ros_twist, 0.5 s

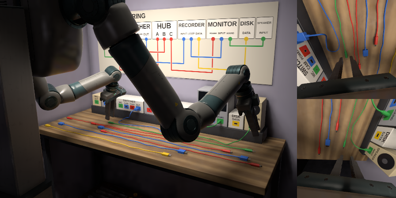R 551 -620 102, 30 -27 -92, 95 2 30, 28. L 634 150 47, 18 26 -95, -98 12 -15, 28. Base. Camera -599 -724 515, 86 44 -24, 45 -89 -3

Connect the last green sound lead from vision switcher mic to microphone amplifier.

right_twist: {linear: {x: 0.000, y: -0.002, z: -0.001}, angular: {x: 0.00, y: 0.00, z: 0.00}}
right_gripper: {position: 0.028}
left_twist: {linear: {x: -0.001, y: -0.002, z: 0.000}, angular: {x: 0.00, y: 0.00, z: 0.00}}
left_gripper: {position: 0.028}
cmd_vel: {linear: {x: 0.000, y: 0.000}, angular: {z: 0.000}}
